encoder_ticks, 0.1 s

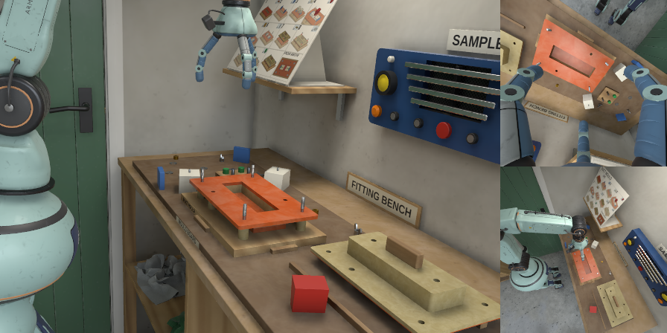R joints 11 2 96 1 75 -101, 416 -75 349, 0 0 -100, 1 100 0, 128, tips 0 -72 147, 62 36 147, -62 36 147. Torso joints 291. Base. Camera -23 -1074 475, 43 86 -29, 90 -43 6
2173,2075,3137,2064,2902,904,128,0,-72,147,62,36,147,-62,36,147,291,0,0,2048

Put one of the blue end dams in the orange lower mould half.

2157,2070,3155,2061,2890,960,114,0,-65,146,53,31,146,-54,31,146,291,0,0,2048
